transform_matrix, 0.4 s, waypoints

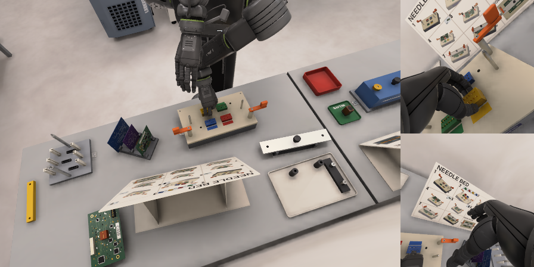R 472 37 343, 0 0 -100, 100 0 0, 81, tips 13 -10 103, 18 89 104, 3 90 105, -11 90 102, -24 88 86. L 411 44 76, 0 3 -100, -88 -48 -1, 19, tips 13 -22 105, 20 -53 105, 5 -53 105, -8 -35 47, -18 -35 42. Base. Camera 875 169 794, -44 -16 -89, -22 97 -7
right matrix: 0.002 1.000 -0.001 0.472 1.000 -0.002 0.001 0.037 0.001 -0.001 -1.000 0.343; gripper: 0.081; thumb: 0.013 -0.010 0.103; index: 0.018 0.089 0.104; middle: 0.003 0.090 0.105; ring: -0.011 0.090 0.102; little: -0.024 0.088 0.086
left matrix: 0.484 -0.875 -0.004 0.411 -0.875 -0.484 0.025 0.044 -0.024 -0.009 -1.000 0.076; gripper: 0.019; thumb: 0.013 -0.022 0.105; index: 0.020 -0.053 0.105; middle: 0.005 -0.053 0.105; ring: -0.008 -0.035 0.047; little: -0.018 -0.035 0.042
base: 0.000 0.000 0.000

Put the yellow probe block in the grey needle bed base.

right matrix: 0.002 1.000 -0.001 0.473 1.000 -0.002 0.001 0.037 0.001 -0.001 -1.000 0.343
left matrix: 0.483 -0.876 -0.005 0.411 -0.875 -0.483 0.024 0.044 -0.024 -0.007 -1.000 0.073; gripper: 0.004; thumb: 0.014 -0.042 0.099; index: 0.019 -0.045 0.102; middle: 0.005 -0.045 0.102; ring: -0.008 -0.035 0.048
